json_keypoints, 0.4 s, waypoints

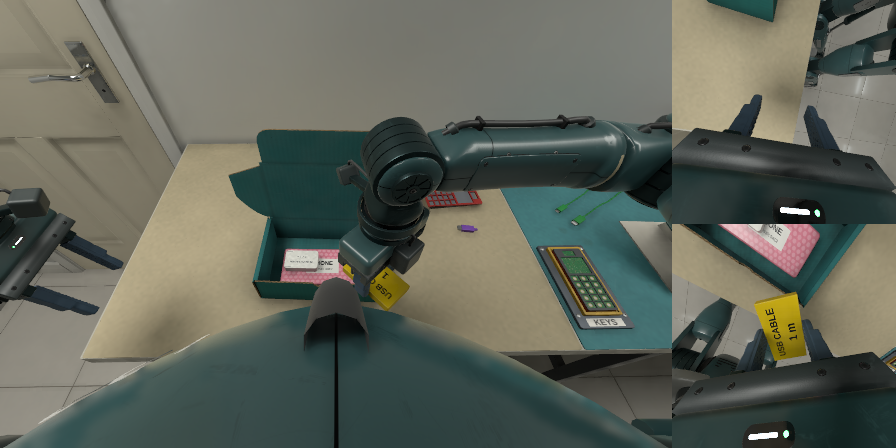R 301 -59 163, -1 -1 -100, 69 -72 0, 49. L 285 341 164, -1 -41 -91, -100 2 0, 60. Base. Head 0 52. Camera 104 0 536, 62 0 -79, 0 -100 0
{"right": {"points": [301.4, -57.7, 283.1, 276.7, -33.7, 163.0, 324.4, -83.6, 163.1]}, "left": {"points": [285.4, 390.2, 272.8, 244.6, 341.4, 163.5, 324.4, 340.0, 163.5]}, "base": [0.0, 0.0, 0.000], "head": [0.001, 0.908]}

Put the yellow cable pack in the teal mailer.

{"right": {"points": [368.2, -31.5, 260.9, 342.3, -9.8, 140.9, 392.1, -55.3, 140.9]}, "left": {"points": [285.6, 390.2, 272.7, 244.8, 341.4, 163.4, 324.6, 340.1, 163.3]}, "base": [-0.1, 0.1, 0.000], "head": [0.002, 0.908]}
